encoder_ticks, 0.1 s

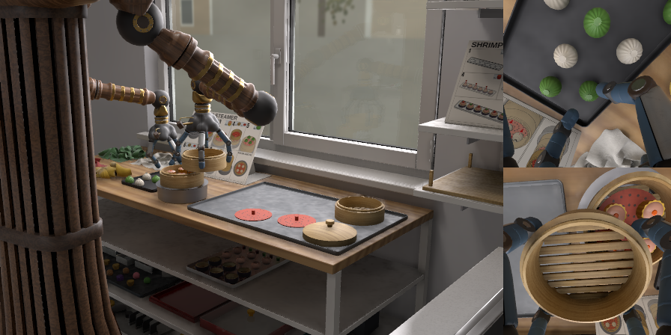R joints 39 55 -92 109 55 -99 35, 584 -71 162, 0 0 -100, 85 53 0, 164, tips 0 -93 179, 91 0 179, 0 91 179, -92 -1 178. L joints 42 61 -93 71 66 -77 14, 757 278 61, -1 -5 -100, -95 30 0, 43, tips 0 31 179, 146 0 158, 0 -32 179, -146 0 157. Torso joints 490. Base. Camera -1128 -1369 670, 82 52 -25, 53 -85 0
2494,2669,997,3284,2676,926,2448,164,0,-93,179,91,0,179,0,91,179,-92,-1,178,2529,2742,990,2855,2794,1167,2209,43,0,31,179,146,0,158,0,-32,179,-146,0,157,490,0,0,2048

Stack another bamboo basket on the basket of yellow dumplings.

2427,2655,1008,3276,2663,921,2500,149,0,-89,180,83,1,180,0,83,179,-84,0,179,2529,2742,990,2856,2794,1167,2209,44,0,31,179,145,0,158,0,-32,179,-146,0,158,490,0,0,2048
